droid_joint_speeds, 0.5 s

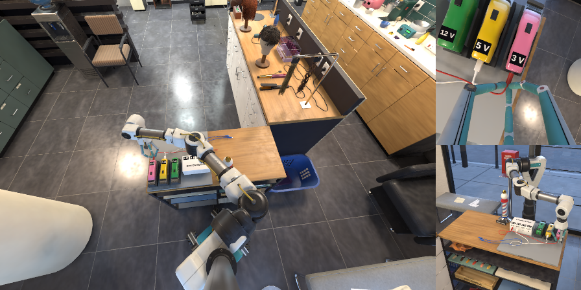R joints 84 8 -81 50 90 -94 -3, 698 -35 57, -17 12 -98, 71 70 -4, 2, tips 0 -11 199, 5 4 198, -2 3 200. Torso joints 368. Base. Head -42 60. Camera 53 -50 1026, 37 -33 -87, -67 -74 0

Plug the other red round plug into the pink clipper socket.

[-0.01, 0.03, 0.00, 0.12, 0.00, 0.00, 0.09, 0.92, 0.000, 0.006, -0.002, -0.007, -0.004, -0.003, 0.008, -0.005, -0.004, 0.000, 0.000, 0.000, 0.000, 0.00, 0.00]
